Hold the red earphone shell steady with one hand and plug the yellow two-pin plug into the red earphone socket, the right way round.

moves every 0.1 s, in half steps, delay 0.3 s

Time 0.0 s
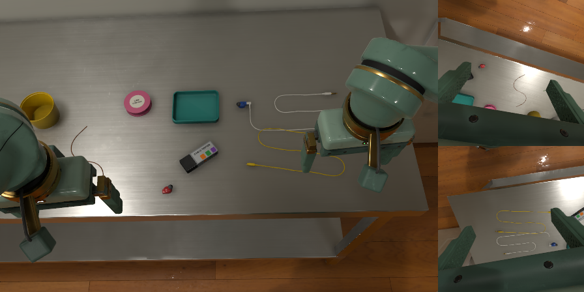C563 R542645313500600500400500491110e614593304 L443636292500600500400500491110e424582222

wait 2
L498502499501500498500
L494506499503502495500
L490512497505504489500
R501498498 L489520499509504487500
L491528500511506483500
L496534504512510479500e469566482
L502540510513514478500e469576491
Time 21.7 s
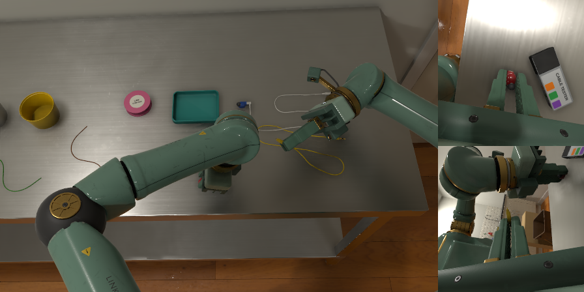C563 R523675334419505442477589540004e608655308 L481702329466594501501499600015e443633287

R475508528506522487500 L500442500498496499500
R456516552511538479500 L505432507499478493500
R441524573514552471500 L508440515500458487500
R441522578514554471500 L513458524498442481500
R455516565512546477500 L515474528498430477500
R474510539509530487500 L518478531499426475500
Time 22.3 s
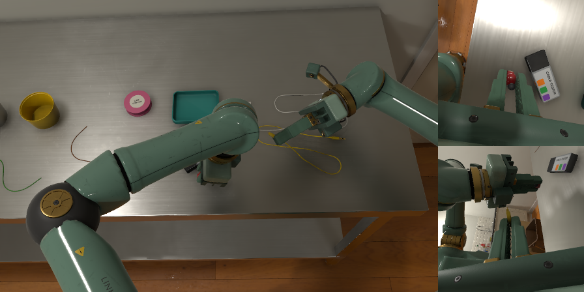C563 R516678342410518460496588547004e609654308 L482691330469595497490499599015e443625287

R489502517505514494500 L520478532499424475500
R497500505 L519478534499426475500
R498500499500502500500 L518478536499426475500
L518476536499424475500
L517476538499424475500
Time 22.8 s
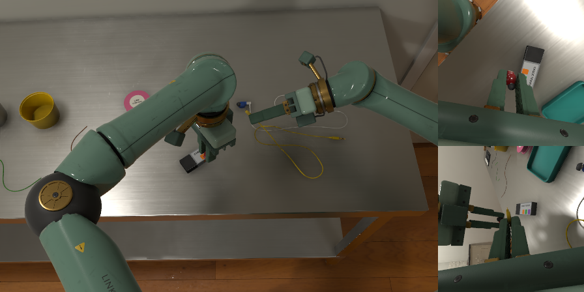C563 R508681354406533487522583551004e610652309 L485685337494599485437508577015e445622289

L517476538501426476500
L516478539501426476500
L515476541500426473500
L515476541500426473500
L514476540501426476500
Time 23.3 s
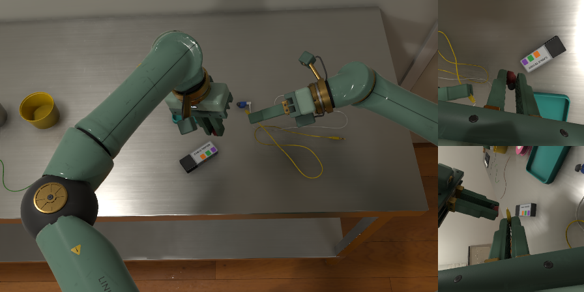C563 R508681354406533488523583551004e610652309 L490679347526596491406528519015e443622288

L513476538500430478500
L514484529501444480500e487488489
L519498521501458485500e491492491
L526514506500474491500
L531526495502488496500
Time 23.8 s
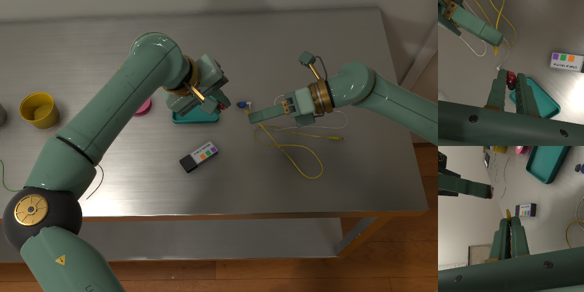C563 R508681354406533488523583551004e610652309 L494672359546587519427549453015e438621284

L528524494
L519518494500500500500
L509508496
R500498500
hold
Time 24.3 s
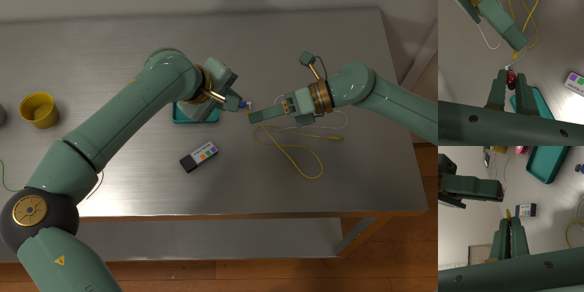C563 R508681354406533488523583551004e610653309 L500676361547584527439554442015e438622284

hold
R497498501497498501500
R496498504497496501500
hold
hold
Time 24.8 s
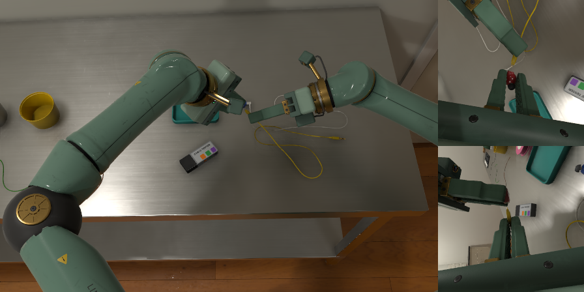C563 R508681354406533488523583551004e610652309 L501677360548584527439553442015e439622284

R501500498499500502500
hold
hold
R498496499501500498500
R497496501
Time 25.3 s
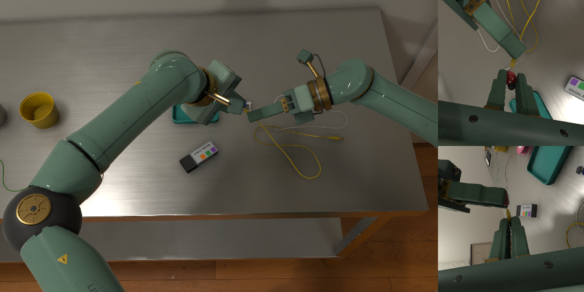C563 R507681355406532486521584550004e607652309 L501677360548584527439553442015e439622284

R496496503
R496498503
R496496503
R496496503
hold
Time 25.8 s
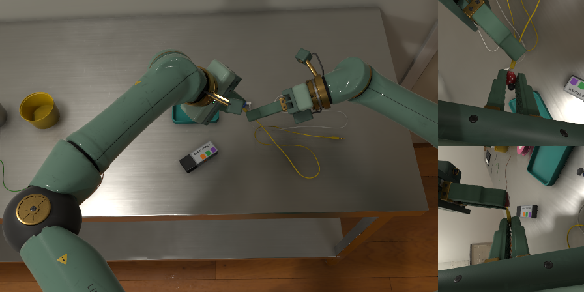C563 R507680355407533486522584550004e606652309 L501677361547584527439553442015e439622284

R497498501502502501500
hold
hold
hold
R496498500499500502500
